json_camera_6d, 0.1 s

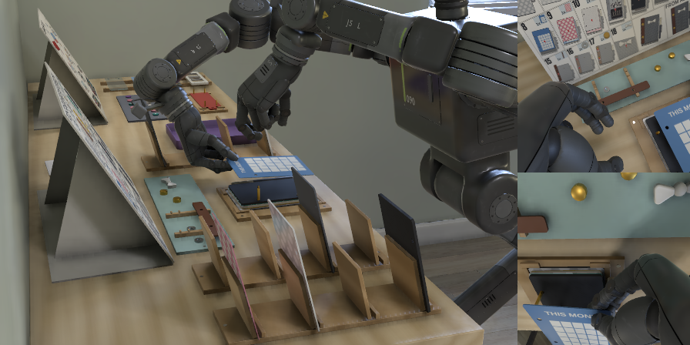R -53 -25 1478, 90 33 -28, -15 84 52, 0, tips 15 41 123, 24 50 125, 6 52 124, -10 42 56, -22 42 51. L 17 -81 1277, 18 71 68, 91 -39 16, 34, tips 15 -22 124, 24 -71 125, 6 -71 125, -10 -40 66, -21 -39 60. Base. Camera 531, 0 -94 -33
{"right": {"position": [-0.053, -0.025, 1.478], "rotation": [-0.407, 0.427, -0.808, -0.150, 0.841, 0.520], "gripper": 0.000, "thumb": [0.015, 0.041, 0.123], "index": [0.024, 0.050, 0.125], "middle": [0.006, 0.052, 0.124], "ring": [-0.010, 0.042, 0.056], "little": [-0.022, 0.042, 0.051]}, "left": {"position": [0.017, -0.081, 1.277], "rotation": [-0.384, -0.586, 0.713, 0.905, -0.392, 0.165], "gripper": 0.034, "thumb": [0.015, -0.022, 0.124], "index": [0.024, -0.071, 0.125], "middle": [0.006, -0.071, 0.125], "ring": [-0.010, -0.040, 0.066], "little": [-0.021, -0.039, 0.060]}, "base": [0.000, 0.000, 0.000]}

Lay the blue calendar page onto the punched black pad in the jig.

{"right": {"position": [-0.053, -0.024, 1.476], "rotation": [-0.406, 0.438, -0.802, -0.146, 0.835, 0.531], "gripper": 0.001, "thumb": [0.020, 0.076, 0.103], "index": [0.017, 0.030, 0.115], "middle": [0.005, 0.035, 0.114], "ring": [-0.010, 0.042, 0.056], "little": [-0.021, 0.042, 0.051]}, "left": {"position": [0.017, -0.081, 1.277], "rotation": [-0.384, -0.587, 0.713, 0.905, -0.392, 0.165], "gripper": 0.034, "thumb": [0.015, -0.022, 0.124], "index": [0.024, -0.071, 0.125], "middle": [0.006, -0.071, 0.125], "ring": [-0.010, -0.040, 0.066], "little": [-0.021, -0.039, 0.060]}, "base": [0.000, 0.000, 0.000]}
